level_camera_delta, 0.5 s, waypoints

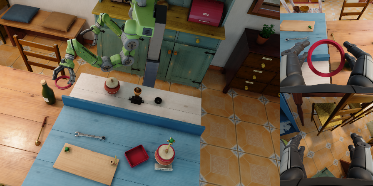R -365 1287 1638, -59 74 -31, -76 -38 54, 126, tips 18 -74 147, 18 74 147, -18 74 147, -18 -74 147. L -417 1113 956, -22 58 -78, -96 0 27, 90, tips 18 53 146, 18 -53 147, -18 -60 145, -18 60 145. Base. Camera 1363, 7 78 62, 100 -9 0

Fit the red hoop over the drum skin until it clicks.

R500500501500500500500 L497557699501533500501t500500500i500500500m500547496r500453496 B500500500
